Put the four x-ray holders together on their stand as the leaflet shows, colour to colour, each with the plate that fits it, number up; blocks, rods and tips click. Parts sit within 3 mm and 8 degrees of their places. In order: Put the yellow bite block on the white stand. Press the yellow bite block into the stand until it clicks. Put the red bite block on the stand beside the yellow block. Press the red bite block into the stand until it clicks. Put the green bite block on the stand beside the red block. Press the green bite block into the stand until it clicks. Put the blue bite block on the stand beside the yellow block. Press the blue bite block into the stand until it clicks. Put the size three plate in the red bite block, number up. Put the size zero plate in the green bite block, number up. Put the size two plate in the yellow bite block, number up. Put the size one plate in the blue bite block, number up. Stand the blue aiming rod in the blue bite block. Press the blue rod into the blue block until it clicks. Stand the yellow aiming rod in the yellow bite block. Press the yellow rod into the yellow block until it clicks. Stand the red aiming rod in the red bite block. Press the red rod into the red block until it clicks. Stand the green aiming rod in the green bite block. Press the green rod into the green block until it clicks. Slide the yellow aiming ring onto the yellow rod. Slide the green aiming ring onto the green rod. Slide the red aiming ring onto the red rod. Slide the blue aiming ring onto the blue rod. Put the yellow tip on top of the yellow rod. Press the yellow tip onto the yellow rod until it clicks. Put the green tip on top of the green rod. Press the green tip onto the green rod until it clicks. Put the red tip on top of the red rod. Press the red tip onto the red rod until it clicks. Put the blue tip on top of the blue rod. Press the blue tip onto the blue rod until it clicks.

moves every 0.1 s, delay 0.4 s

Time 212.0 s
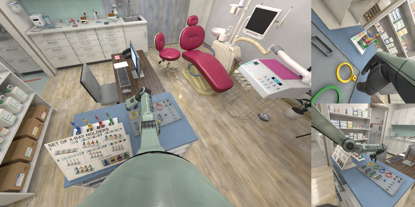C551 R448703403486594531406498465015t519532649i520580650m508553590r486548579e495636317

R501508495
R501512495
R500515497
R500514499
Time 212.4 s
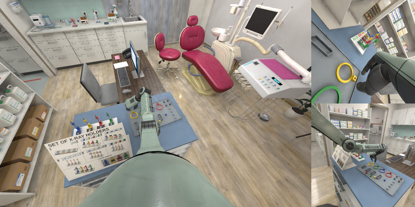C551 R448704403486594531406498465015t519532649i520580650m508553590r486548579e495636317

R500510500501500500500
R500505500
hold
hold
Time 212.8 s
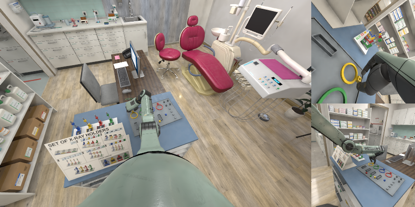C551 R448710402486594531406498465015t519532649i520580650m508553590r486548579e495636317

Rt500503500i500497500
Rt501506500i501494500
hold
Rt500506500i500494500
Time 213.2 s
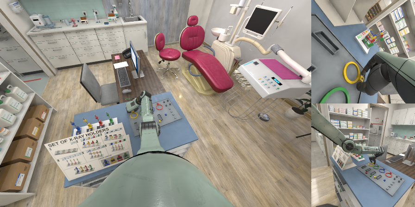C551 R448711402486594531406498465015t519532649i520580650m508553590r486548579e495637317

Rt500505500i500494500
Rt500505500i501494500
Rt500501499i500498499
Rt500504498i500496498m500500498r500500499
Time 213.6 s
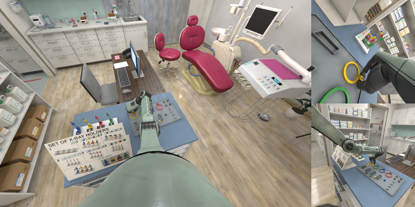C551 R448711402486594531406498465007t520538649i521574650m508553590r486548579e495637316

R500499500m500500496r500500497
R500491500t501505499i501495499
R499481498m500500497r500500497
R495474492
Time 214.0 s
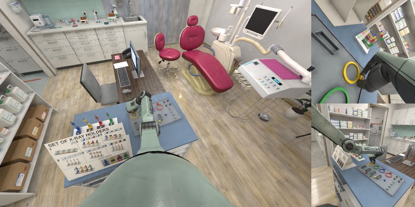C551 R448711402486594531406498465004t519539649i521571650m508553589r486548579e495637316

R491470487
R486468482499500500500
R479468475t500505499m500500498r500501499
R472469470499501500500
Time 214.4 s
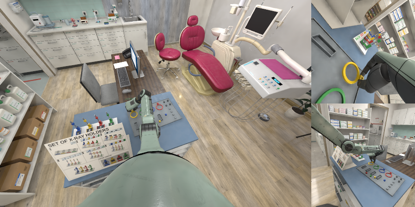C551 R447704400486594532406498465003t520540649i522571650m508553585r486549576e495640313

R468472468
R464475468498501500500
R461479470
R458480472
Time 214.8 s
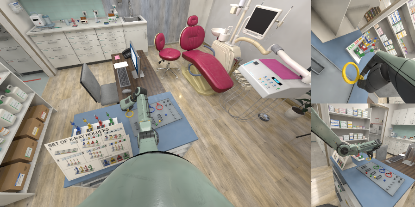C551 R439690390487594531406498466003t519540649i522571650m508553584r486549575e492647304

R457482474499501501500
R455484476
R453486478499501501500
R451486481
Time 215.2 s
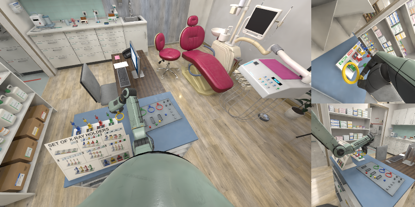C551 R422680376487594530406498467003t519540649i522571650m508553583r486549574e485650297

R451488485499500501500
R449490487498500501500
R448492490499501500500
R448494493
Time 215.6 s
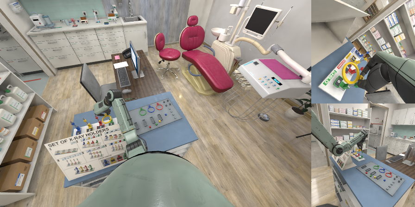C551 R402673366487595530405497468003t519540649i522571650m508553583r486549574e476649294

R449497497500501501500
R456501500
R471506501
R486508501500500501500
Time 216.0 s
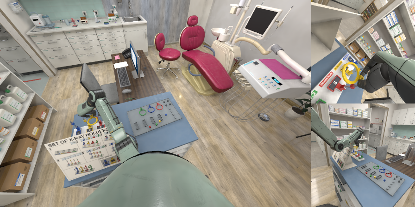C551 R379670361488595528405497469003t519540649i522571650m508553583r486549574e464643296

R495505501
hold
hold
hold
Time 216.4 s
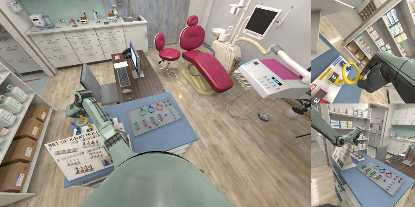C551 R365672361488595527405497470003t519540649i522571650m508553583r486549574e456637298

hold
hold
R501500501t501505499
hold
hold
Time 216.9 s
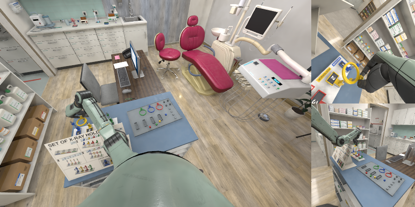C551 R365672361488595528405496470003t519540649i522571650m508553583r486549574e456637298

hold
R500501499500504500500
R499502498501507500500
R499503499
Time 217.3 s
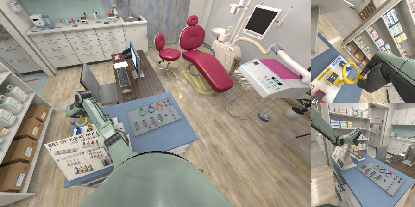C551 R365672362487595528405496470003t520540649i522571650m508553583r486549574e456637298

R500503500
R501504501
R501506500
R500507500
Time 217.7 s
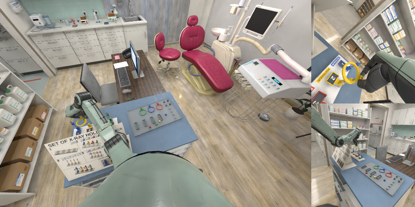C551 R364673361489595529403496476003t520540649i522571650m508553583r486549574e456638296

R500509499
R500510500
R500510500
R500509500
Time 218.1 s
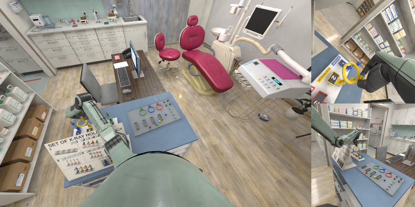C551 R364675361489595529403496476003t520540649i522571650m508553583r486549574e457639296

R501508500
hold
hold
hold
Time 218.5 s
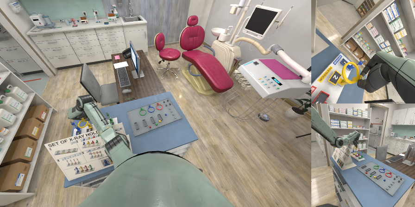C551 R364680361489595529403496476003t520540649i522571650m508553583r486549574e457640295

R500500500
Rt501503499i500497499
Rt500501500i500499500
R500500500t500499500i500501500
R500501500
Rt500499500i500501500
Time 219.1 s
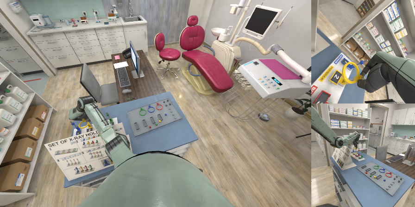C551 R365681361489595529403496476003t520540649i522571650m508553583r486549574e457640295

Rt500499500i500501500
R500498500t500497500i500503500
R500490500t500494500i499507500m500500502r500500502
R501482500t500494500i499507500m500499504r500499503
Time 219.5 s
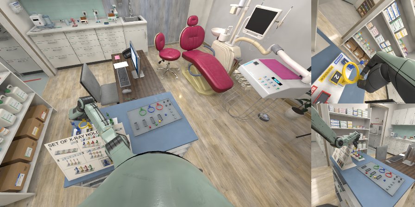C551 R365681361489595529403496476005t520539649i521572651m508553583r486549574e457640295

R504478502500502500500m500499504r500499504
R509478505499504500500m500500503
R522484510499509500500m500500502r500500502
R535491516498514499500m500500502
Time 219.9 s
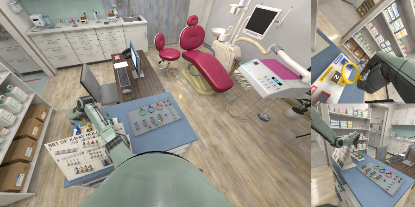C551 R365678361489595529403496476012t520534649i521577651m508553584r486549575e457639295

R544496521498518499500
R549498524498520499500
R551501524498520499500
R551502524498520499500
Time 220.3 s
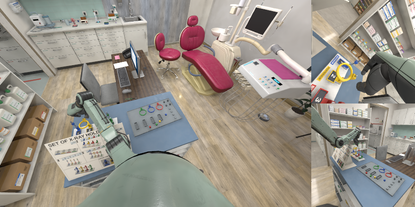C551 R372670365492595529401496486016t519532649i521580651m508552588r486549579e461642295

R551504524498521499500
R551505525498521500500
R551507524498521500500
R551507524499520500500
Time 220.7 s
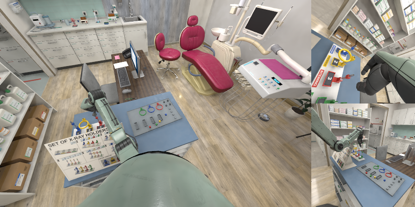C551 R393670375501596527401497516016t519532649i521581651m508552589r486549579e470647295

R551509524499520499500
R551510525498520500500
R550512525498521500500
R550515524499521500500
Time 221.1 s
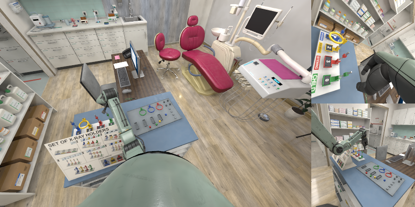C551 R416672386508597522411497546016t519532649i521581651m508552589r486549579e479650294

R549517523499520500500
R549520523499519500500
R547524523500518501500
R544530521500517501500
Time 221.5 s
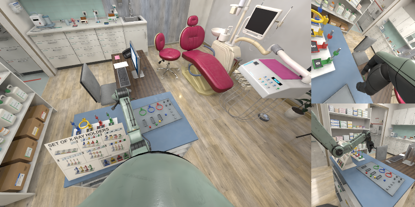C551 R438677397513598516430498571016t519532649i521581651m508552589r486549579e486651295

R536536517500515500500
R526538512500511500500
R515532506500506500500
R506523503
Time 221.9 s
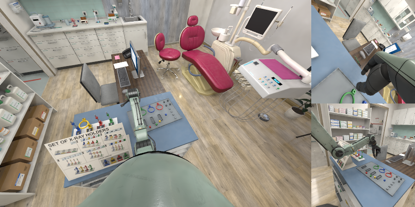C551 R459687407515598510453499588016t519532649i521581651m508552589r486549579e491652297

R501512501
hold
R499500499
hold
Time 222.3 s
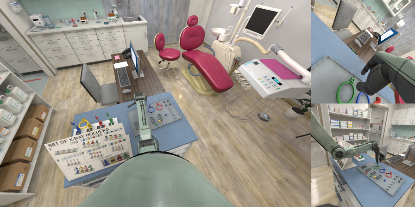C551 R470701411515599506466500594016t519532649i521581651m508552589r486549579e493651297

hold
hold
R496504499
R493508499501500499500
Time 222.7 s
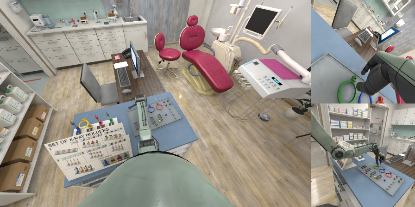C551 R470703411516599507465499594016t519532649i521581651m508552589r486549579e493652297

R495511499
R498513499500500500500
R499513500
R500510500
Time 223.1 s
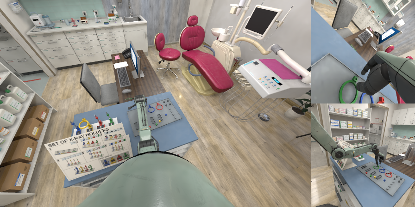C551 R468705411516598507465499594016t519532649i521581651m508552589r486549579e493652297

R500505500
hold
Ri499499499
hold
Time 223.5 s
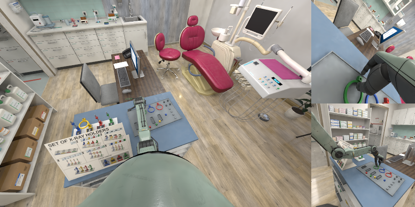C551 R467710411516598507465499594016t519532649i521581651m508552589r486549579e493652296

hold
hold
Ri500498500
R500500499
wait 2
Rt500503500
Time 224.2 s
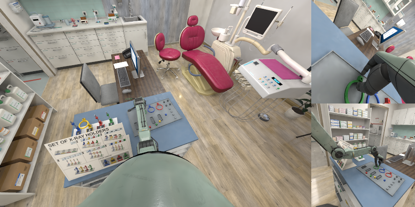C551 R467710411516598507465499594016t519532649i520581650m508552590r486549579e493652296

Rt500506500i500499500
Rt500506500
Rt500506500
Rt500505500
Rt500501499i500497499
Rt500502499i501494499m500500498r500500499
Rm500500497r500500497
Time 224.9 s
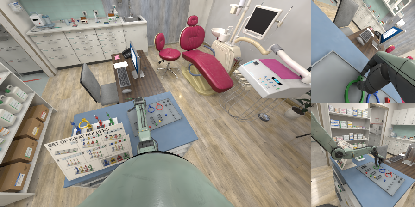C551 R467710411516598507465499594011t520537649i520582651m508552589r486549579e493652296

Rm500500496
Rm500500497r500500497
Rm500500497
Rr500501498
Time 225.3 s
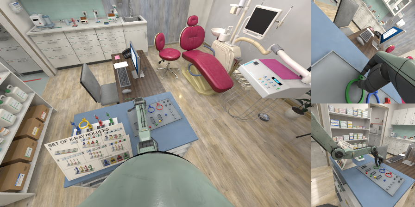C551 R467710411516598507465499594007t520540648i520581650m508552588r486549579e493652296

hold
hold
hold
hold
hold
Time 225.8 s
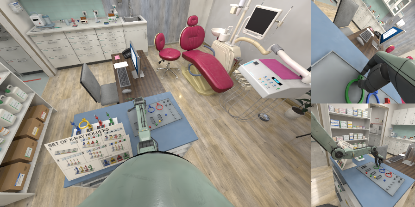C551 R467710411516598507465499594007t520541648i520580650m508552584r486550574e493652296

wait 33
R501499499
R500491498
R499480498
R492466496t500501500
R484458491500501500500i500499500
R475457486m500500506r500499505
R468461483500501500500t500503500i500497500
R462466480
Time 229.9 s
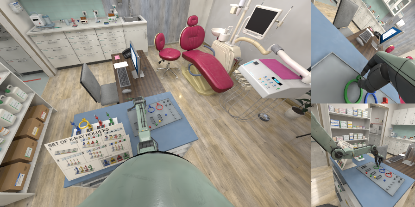C551 R467704410516598507465499594004t520541648i521576650m508552584r486550574e492652296

R459470478499501500500t500503500i500497500
R457474477t499503500i500497500r500500501
R456477477500501500500i500497500
R455480476500502500500t500503500i501496500
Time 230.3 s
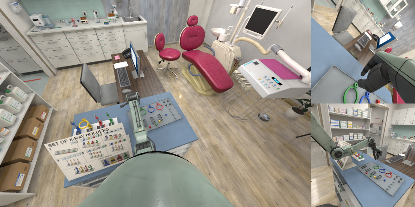C551 R455686404516598508467497594001t520543648i521574650m508552589r486549579e487653293

R454482476t500503500i500496500
R453485475499501500500t500503500i500496500
R453488475500501500500t500503500i500496500
R454492476500501500500i500496500
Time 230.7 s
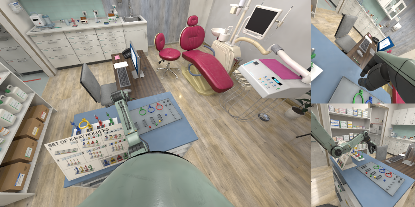C551 R437675393516598508468497595000t519546648i521571650m508552589r486549580e478652291

R458497477500501500500i500496500
R471504483t500502499r500500499
R484508491t501504499i501496499m500500497r500500497
R494507497m500500496r500500496
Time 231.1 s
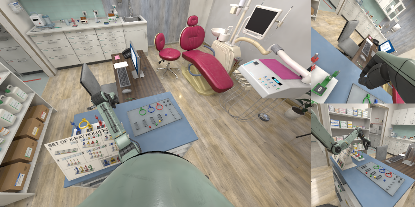C551 R416669382516598508470497595000t519549649i522567650m508552589r486549580e468649289

hold
Rt500504499m500500497r500501498
Rt500504499r500501498
R500499500
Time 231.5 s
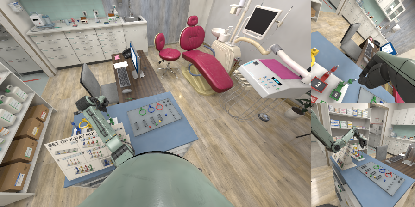C551 R405671376517598508471497596000t519549649i522565651m508552588r486549578e464648287

R500495500r500500499e499494501
R500487501e499486501
R500479500i500496499e499480501
R501477500e499478501
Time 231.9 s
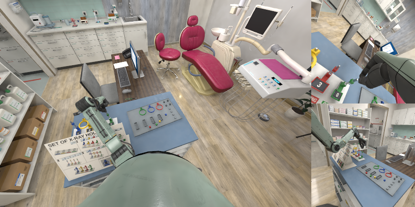C551 R405671376516598508471497596000t519550649i522565651m508552584r486550575e464648287

R500480500i500497499e500479500
R500487500e500484500
Ri501497499
hold
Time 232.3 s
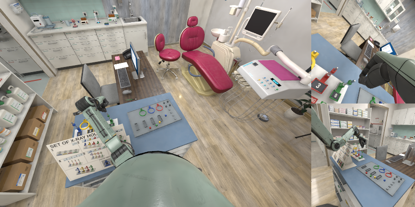C551 R405671376516598508471497596000t519550649i522565651m508552584r486549574e464647287

hold
hold
hold
R507496503500505501500t500502499i500497499
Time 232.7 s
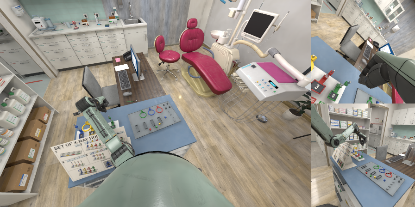C551 R405672376516598508471497596000t519550649i522565651m508552584r486549574e464649287

R515494507499510502500t500496500i499503500m500500501r500499502
R527497514499517504500t500487500i498511500m500500504r500499504
R537502520499524506500t500483500i498515500m500500505r500499505
R544508523499528507500
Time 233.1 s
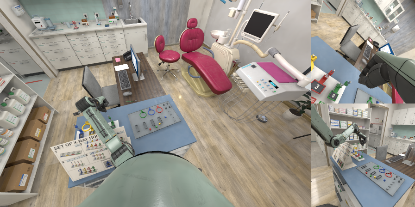C551 R406671376516598507474497596000t519550649i522565651m508552584r486549574e464648287

R546512524500530507500
R547516523501530506500
R546517522502530506500
R545520522502530506500
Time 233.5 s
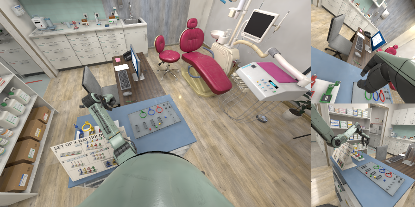C551 R420672384508600501507498600012t519534649i520578651m508552589r486548579e467648291

R544523522503529505500
R544528521504529505500
R542531520505528505500
R540535519505526504500
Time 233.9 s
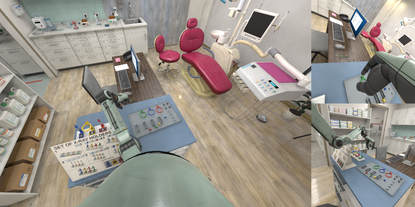C551 R440679394498600501551500586016t519532649i520580651m508553589r486548579e473647296

R536540517505524503500
R529544513504519502500
R521545510504514501500
R511537506503508500500
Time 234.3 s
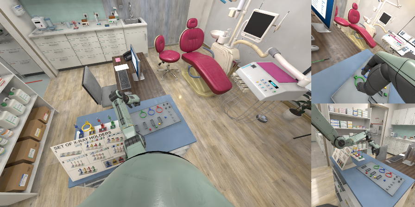C551 R459693404492599509582501557016t519532649i520580651m508553589r486548579e477646301

R504527502501503500500
R500515500
hold
hold
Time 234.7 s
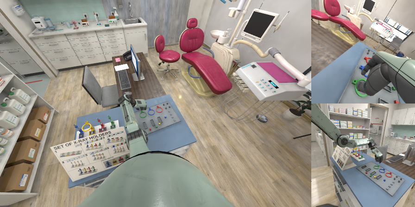C551 R468712409493599515593501537016t519532649i520580651m508553589r486548580e479642306

hold
hold
hold
hold
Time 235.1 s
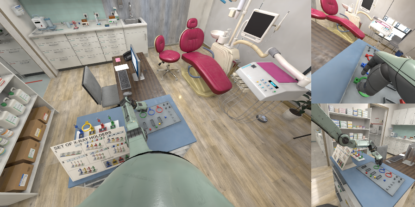C551 R469716409493599516593501536016t519532649i520580651m508553589r486548579e478641308

R500500501
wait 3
R498503503500502500500
R496506506
R497509505
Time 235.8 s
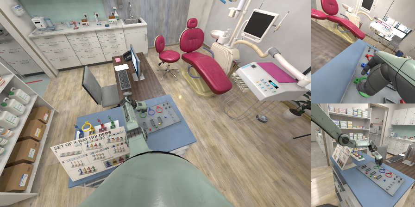C551 R469716409493599516593501537016t519532649i520580651m508553589r486548579e478640308

R499512502500501500500
R500512500
R500509500
R501505499
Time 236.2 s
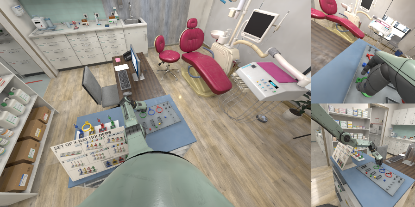C551 R467718411493599516594501535016t519532649i520580651m508553589r486548579e476636312

hold
hold
hold
Rt500503500i500497500
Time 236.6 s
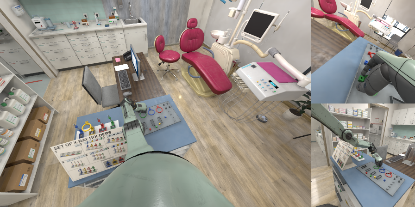C551 R467722411493599516594501534016t519532649i520580651m508553589r486548579e475633315

Rt500506500i501494500
Ri501494500
Rt500505500i501493500
Rt500504500i500494500
Rt500504500i501494500
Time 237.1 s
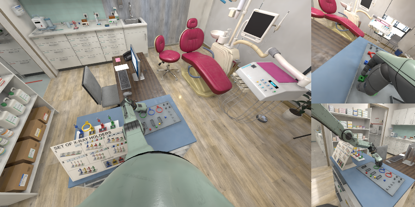C551 R468722411493599516594501534012t519534649i520578651m508552589r486548579e475633314

Rt500501500i500497499
Rt500503499i501495498m500500499r500500499
R499499500m500500497r500501497
R499491501t501505499i501494499m500500496r500500497
